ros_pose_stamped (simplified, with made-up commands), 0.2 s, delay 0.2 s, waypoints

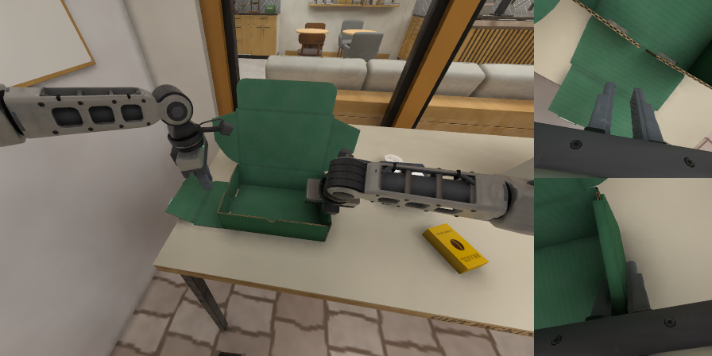R 489 -112 26, 49 -3 -87, -6 -100 0, 9. L 483 195 83, 7 -9 -99, -97 -24 -4, 20. Base. Head 5 43. Camera 121 8 444, 73 6 -68, 9 -100 0
right_pose: {position: {x: 0.4890, y: -0.1123, z: 0.0258}, orientation: {x: 0.967, y: -0.029, z: 0.253, w: 0.006}}
right_gripper: {position: 0.0093}
left_pose: {position: {x: 0.4830, y: 0.1948, z: 0.0829}, orientation: {x: 0.786, y: -0.615, z: 0.056, w: 0.016}}
left_gripper: {position: 0.0198}
base: {forward: 0.0000, left: 0.0000, turn_left: 0.000}
head: {pan: 0.087, tilt: 0.749}

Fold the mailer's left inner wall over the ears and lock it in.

right_pose: {position: {x: 0.4899, y: -0.1122, z: 0.0170}, orientation: {x: 0.965, y: -0.031, z: 0.260, w: 0.006}}
right_gripper: {position: 0.0080}
left_pose: {position: {x: 0.4851, y: 0.2117, z: 0.0948}, orientation: {x: 0.830, y: -0.550, z: 0.084, w: 0.028}}
left_gripper: {position: 0.0108}
head: {pan: 0.086, tilt: 0.748}
